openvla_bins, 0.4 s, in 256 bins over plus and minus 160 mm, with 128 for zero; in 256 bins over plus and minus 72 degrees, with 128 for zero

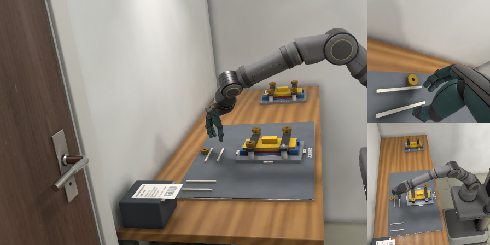R 106 44 1416, 15 94 31, -43 -22 88, 38, tips 13 14 104, 20 65 105, 6 65 105. Base. Camera 1338, -14 -94 -31

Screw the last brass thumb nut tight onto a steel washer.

113 130 141 125 102 119 121 128 128 128 128 128 128 128 128 128 128 128 128
